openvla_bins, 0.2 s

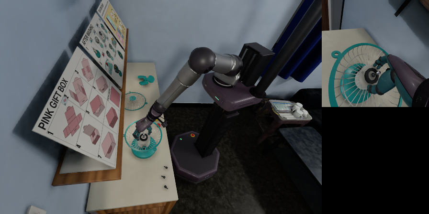R -108 179 947, -7 69 72, -88 30 -37, 61, tips 15 9 124, 24 85 126, 6 85 126, -10 41 63, -22 40 57. Base. Camera 957, 8 -68 -73

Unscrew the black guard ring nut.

128 128 129 124 177 179 162 128 128 128 128 128 128 128 128 128 128 128 128 128 128 128 128 128 128
